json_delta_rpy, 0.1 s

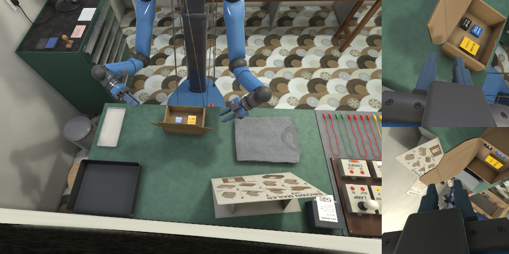R 598 -226 258, 44 76 -48, -68 -7 -73, 28. L 607 217 196, 21 -72 -66, -92 -37 11, 28. Base. Camera 1107 158 1088, -43 -10 -90, -11 99 -6

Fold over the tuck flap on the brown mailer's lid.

{"right": {"position": {"x": 14.2, "y": 8.3, "z": 1.7}, "rotation": {"roll": 5.6, "pitch": 6.5, "yaw": 0.3}}, "left": {"position": {"x": 10.5, "y": -4.3, "z": -1.9}, "rotation": {"roll": -0.5, "pitch": 1.2, "yaw": -2.9}}}
